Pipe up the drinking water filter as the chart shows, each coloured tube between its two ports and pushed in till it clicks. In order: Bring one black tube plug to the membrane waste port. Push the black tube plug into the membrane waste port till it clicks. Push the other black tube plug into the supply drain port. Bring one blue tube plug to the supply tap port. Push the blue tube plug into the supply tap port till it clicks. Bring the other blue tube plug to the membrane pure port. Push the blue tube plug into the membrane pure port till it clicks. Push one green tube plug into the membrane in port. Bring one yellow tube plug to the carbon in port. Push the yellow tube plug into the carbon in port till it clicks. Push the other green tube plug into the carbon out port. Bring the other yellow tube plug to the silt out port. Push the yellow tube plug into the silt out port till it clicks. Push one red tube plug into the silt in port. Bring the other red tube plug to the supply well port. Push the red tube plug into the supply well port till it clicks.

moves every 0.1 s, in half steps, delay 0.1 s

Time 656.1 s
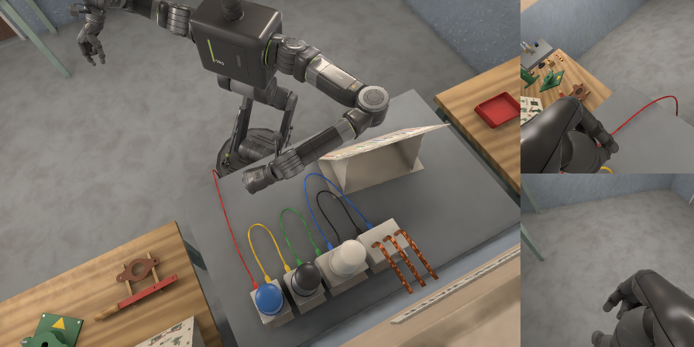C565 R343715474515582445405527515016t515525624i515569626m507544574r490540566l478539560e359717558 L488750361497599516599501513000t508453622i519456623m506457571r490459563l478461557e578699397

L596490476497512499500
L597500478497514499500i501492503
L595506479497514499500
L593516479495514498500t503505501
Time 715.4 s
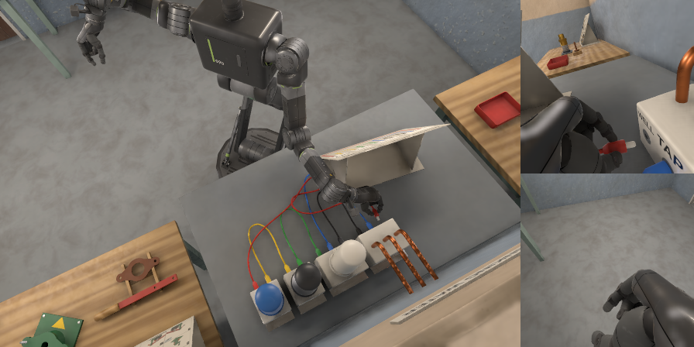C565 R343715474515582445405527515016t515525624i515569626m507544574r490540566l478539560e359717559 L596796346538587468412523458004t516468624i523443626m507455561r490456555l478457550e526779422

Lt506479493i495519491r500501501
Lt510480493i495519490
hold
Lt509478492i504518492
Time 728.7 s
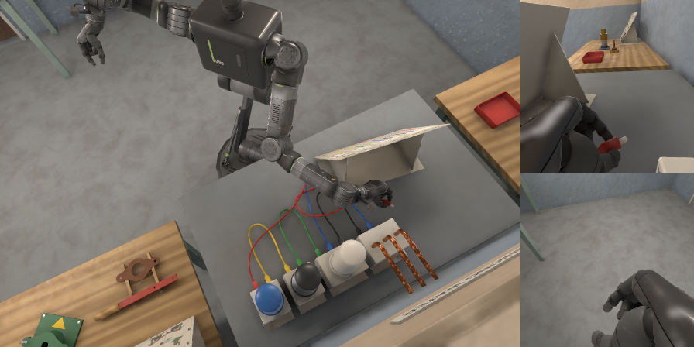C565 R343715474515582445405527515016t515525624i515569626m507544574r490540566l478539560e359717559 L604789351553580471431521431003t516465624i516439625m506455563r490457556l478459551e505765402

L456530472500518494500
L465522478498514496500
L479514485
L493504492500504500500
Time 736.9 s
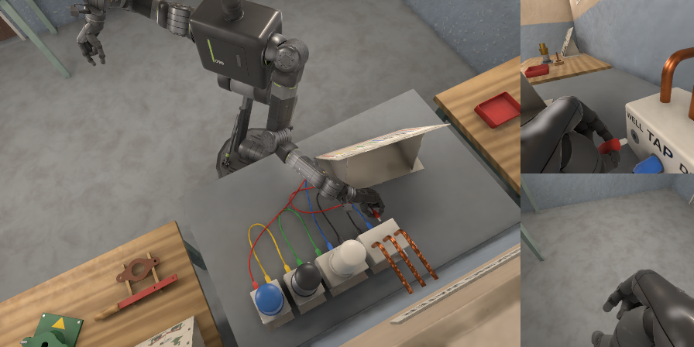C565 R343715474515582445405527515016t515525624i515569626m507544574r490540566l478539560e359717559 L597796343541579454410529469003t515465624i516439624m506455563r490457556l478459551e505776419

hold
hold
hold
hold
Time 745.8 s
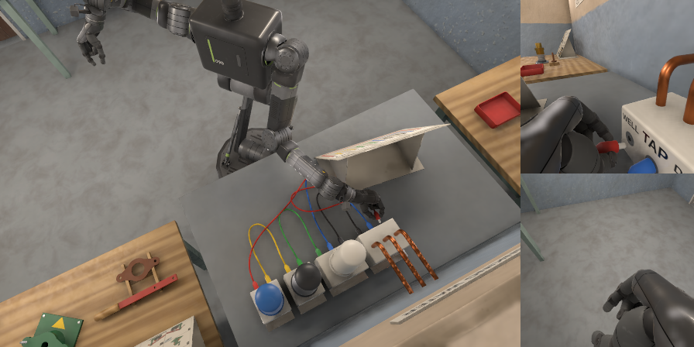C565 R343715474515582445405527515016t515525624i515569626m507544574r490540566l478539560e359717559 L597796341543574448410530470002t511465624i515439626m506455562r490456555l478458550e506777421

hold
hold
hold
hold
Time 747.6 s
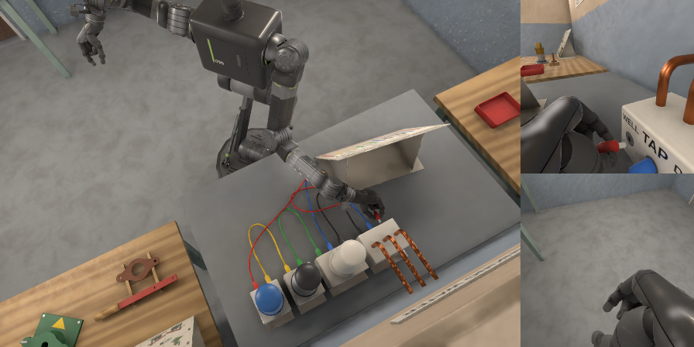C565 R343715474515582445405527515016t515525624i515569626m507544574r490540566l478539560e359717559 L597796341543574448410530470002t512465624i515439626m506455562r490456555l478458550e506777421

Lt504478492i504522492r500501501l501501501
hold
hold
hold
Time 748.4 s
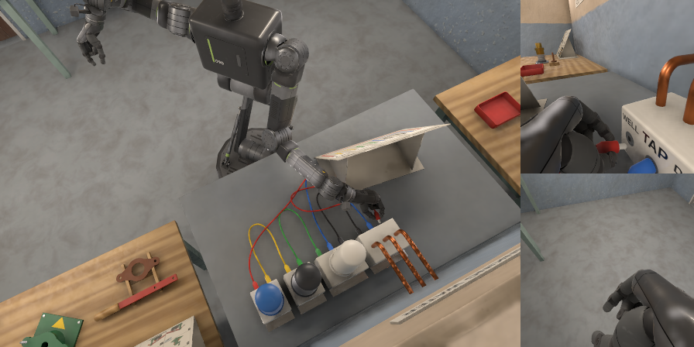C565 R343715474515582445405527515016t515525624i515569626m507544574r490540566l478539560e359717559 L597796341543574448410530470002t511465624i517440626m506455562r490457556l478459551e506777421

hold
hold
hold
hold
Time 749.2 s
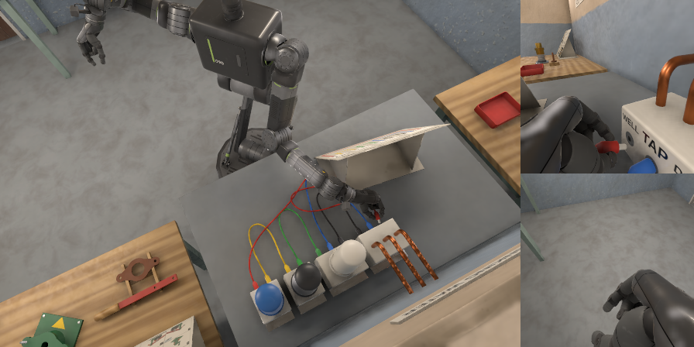C565 R343715474515582445405527515016t515525624i515569626m507544574r490540566l478539560e359717559 L597796341543574448410530470002t510464624i517440626m506455562r490457556l478459551e506777421

hold
hold
hold
hold
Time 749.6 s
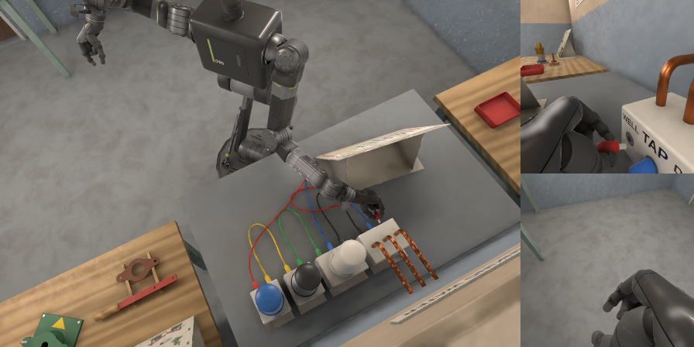C565 R343715474515582445405527515016t515525624i515569626m507544574r490540566l478539560e359717559 L597796341543574448410530470002t511464624i517439626m506455562r490457556l478459551e506777421

hold
hold
hold
hold
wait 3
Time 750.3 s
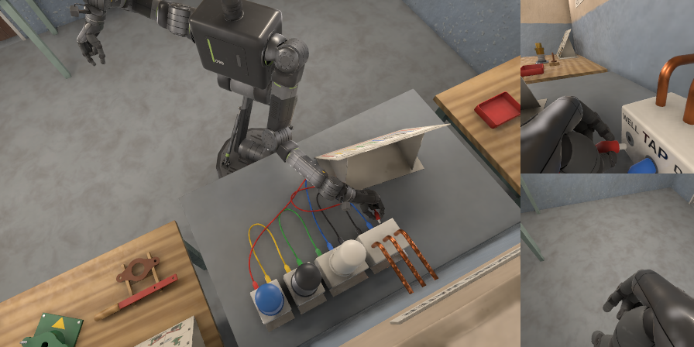C565 R343715474515582445405527515016t515525624i515569626m507544574r490540566l478539560e359717559 L597796341543574448410530470002t511464624i517439626m506455562r490457556l478459551e506777421

hold
hold
hold
hold
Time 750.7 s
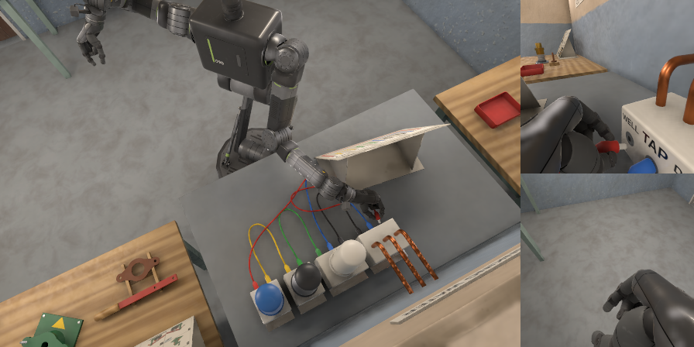C565 R343715474515582445405527515016t515525624i515569626m507544574r490540566l478539560e359717559 L597796341543574448410530470002t511464624i517439626m506455562r490457556l478459551e506777421

hold
hold
hold
hold
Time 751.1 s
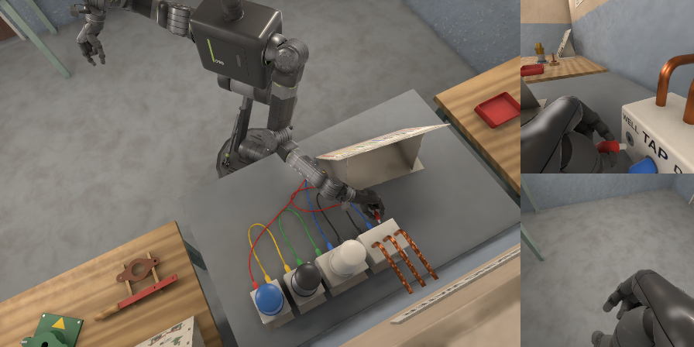C565 R343715474515582445405527515016t515525624i515569626m507544574r490540566l478539560e359717559 L597796341543574448410530470002t511464624i517439626m506455562r490457556l478459551e506777421

hold
hold
hold
hold
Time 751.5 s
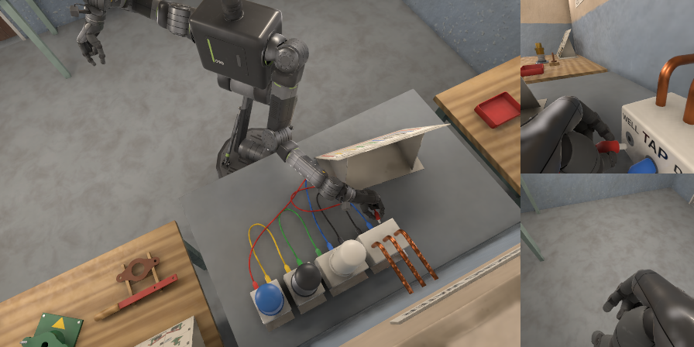C565 R343715474515582445405527515016t515525624i515569626m507544574r490540566l478539560e359717559 L597796341543574448410530470002t511464624i517439626m506455562r490457556l478459551e506777421

hold
hold
hold
hold
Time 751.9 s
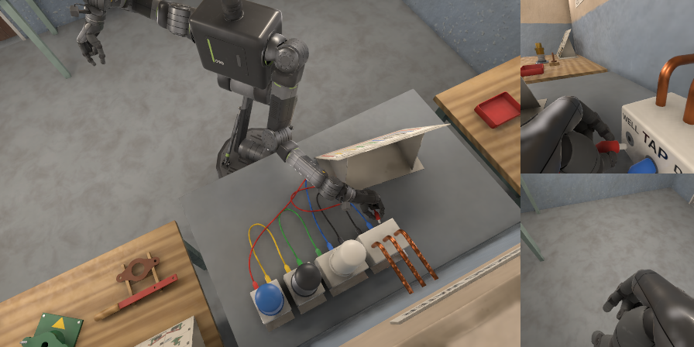C565 R343715474515582445405527515016t515525624i515569626m507544574r490540566l478539560e359717559 L597796341543574448410530470002t511464624i517439626m506455562r490457556l478459551e506777421

hold
hold
hold
hold
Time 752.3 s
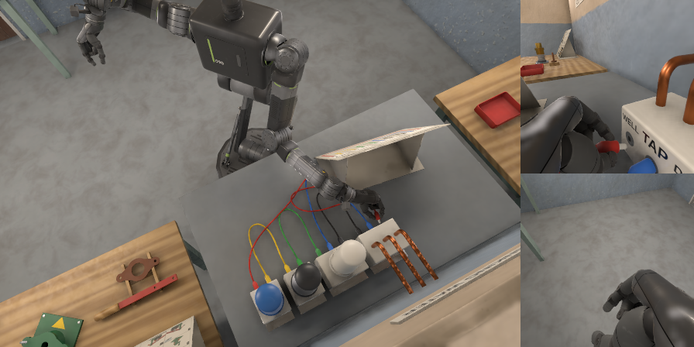C565 R343715474515582445405527515016t515525624i515569626m507544574r490540566l478539560e359717559 L597796341543574448410530470002t511464624i517439626m506455562r490457556l478459551e506777421

hold
hold
hold
hold
hold
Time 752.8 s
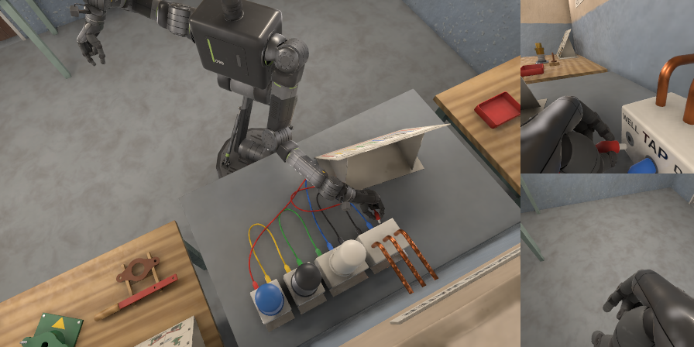C565 R343715474515582445405527515016t515525624i515569626m507544574r490540566l478539560e359717559 L597796341543574448410530470002t511464624i517439626m506455562r490457556l478459551e506777421

hold
hold
hold
hold
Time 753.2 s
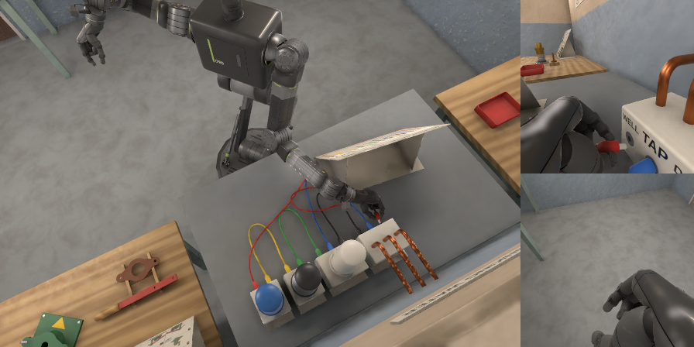C565 R343715474515582445405527515016t515525624i515569626m507544574r490540566l478539560e359717559 L597796341543574448410530470002t511464624i517439626m506455562r490457556l478459551e506777421

hold
hold
hold
hold
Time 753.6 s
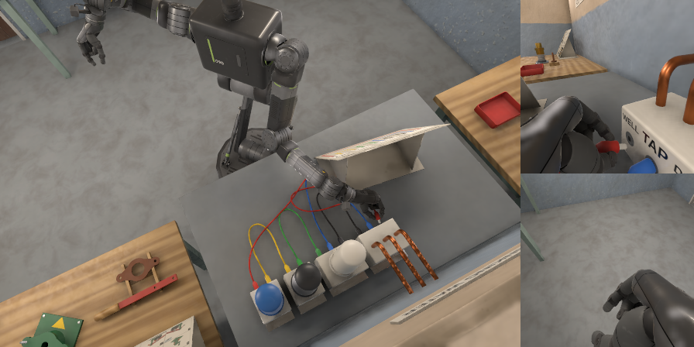C565 R343715474515582445405527515016t515525624i515569626m507544574r490540566l478539560e359717559 L597796341543574448410530470002t511464624i517439626m506455562r490457556l478459551e506777421

hold
hold
hold
hold
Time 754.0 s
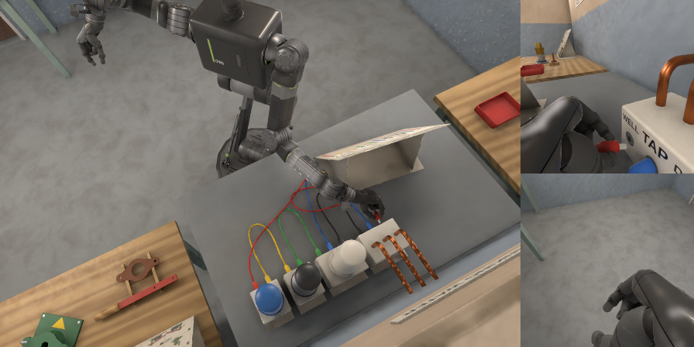C565 R343715474515582445405527515016t515525624i515569626m507544574r490540566l478539560e359717559 L597796341543574448410530470002t511464624i517439626m506455562r490457556l478459551e506777421

hold
hold
hold
hold
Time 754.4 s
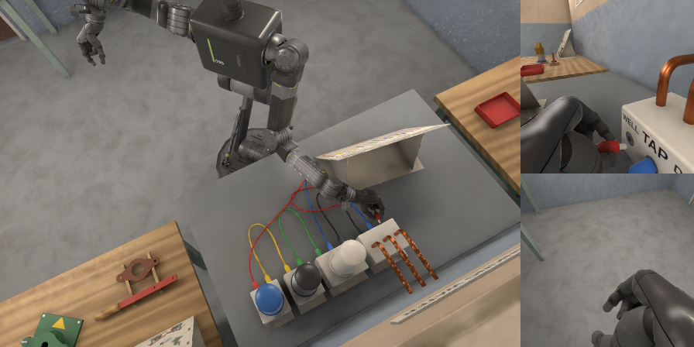C565 R343715474515582445405527515016t515525624i515569626m507544574r490540566l478539560e359717559 L597796341543574448410530470002t511464625i517439626m506455562r490457556l478459551e506777421

L500496496497492497500
L500494496496484495500
L500492494495478493500
L500492494497478493500
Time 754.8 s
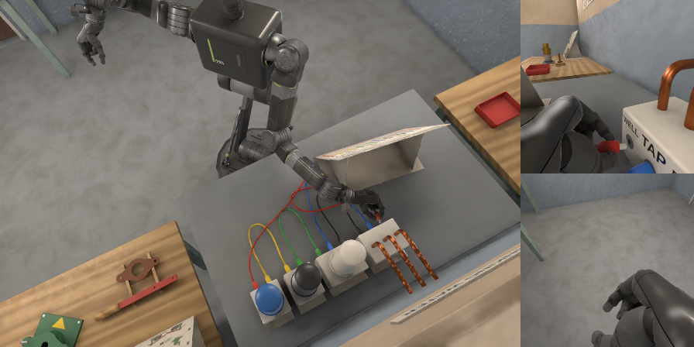C565 R343715474515582445405527515016t515525624i515569626m507544574r490540566l478539560e359717559 L597795341547572449413532463002t511464625i517439626m506455562r490457556l478459551e506776419

hold
L500498496499494498500
hold
hold
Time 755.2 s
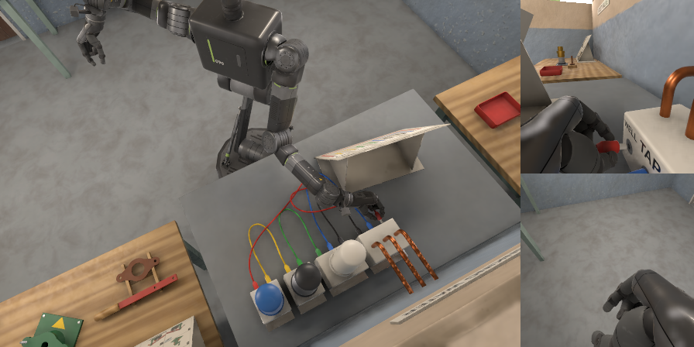C565 R343715474515582445405527515016t515525624i515569626m507544574r490540566l478539560e359717559 L598794340554570453417533455002t511464625i517439626m506455562r490457556l478459551e506775417

hold
hold
hold
hold
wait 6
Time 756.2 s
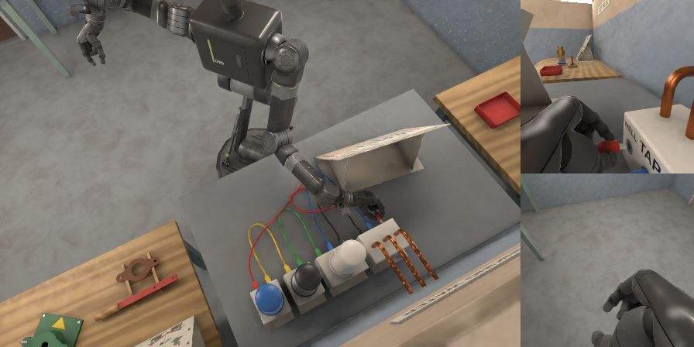C565 R343715474515582445405527515016t515525624i515569626m507544574r490540566l478539560e359717559 L598795340554570453417533455002t511464625i517439626m506455562r490457556l478459551e506775416

hold
hold
hold
hold
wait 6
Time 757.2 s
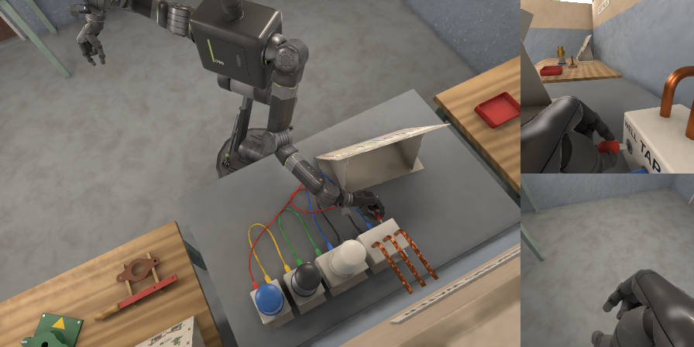C565 R343715474515582445405527515016t515525624i515569626m507544574r490540566l478539560e359717559 L598795340554570453417533455002t511464625i517439626m506455562r490457556l478459551e506775416

hold
hold
hold
hold
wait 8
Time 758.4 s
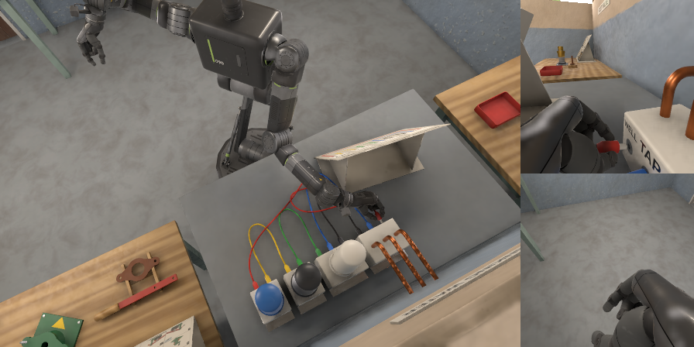C565 R343715474515582445405527515016t515525624i515569626m507544574r490540566l478539560e359717559 L598795340554570453417533455002t511464625i517439626m506455562r490457556l478459551e506775416

hold
hold
hold
hold
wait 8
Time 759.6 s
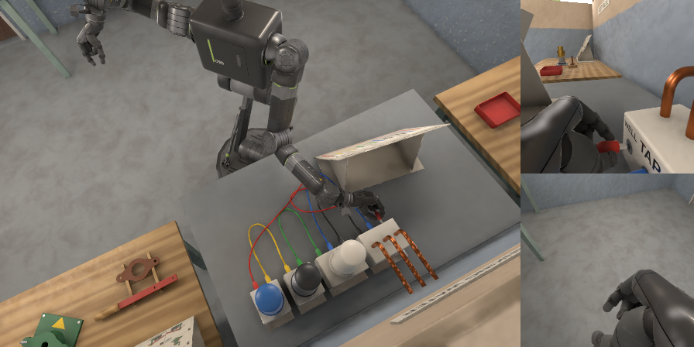C565 R343715474515582445405527515016t515525624i515569626m507544574r490540566l478539560e359717559 L598795340554570453417533455002t511464625i517439626m506455562r490457556l478459551e506775416

hold
hold
hold
hold
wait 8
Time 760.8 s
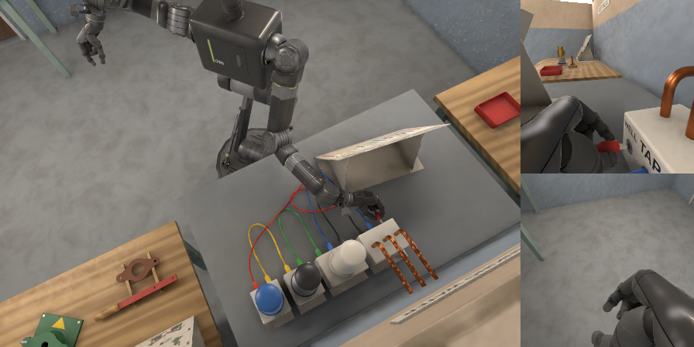C565 R343715474515582445405527515016t515525624i515569626m507544574r490540566l478539560e359717559 L598795340554570453417533455002t511464625i517439626m506455562r490457556l478459551e506775416

hold
hold
hold
hold
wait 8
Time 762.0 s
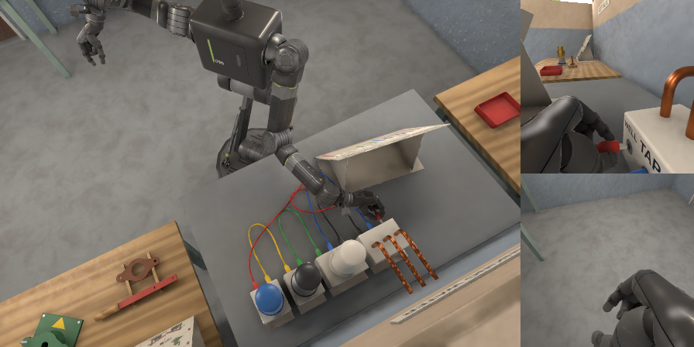C565 R343715474515582445405527515016t515525624i515569626m507544574r490540566l478539560e359717559 L598795340554570453417533455002t511464624i517439626m506455562r490457556l478459551e506775416

hold
hold
hold
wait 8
L501502497
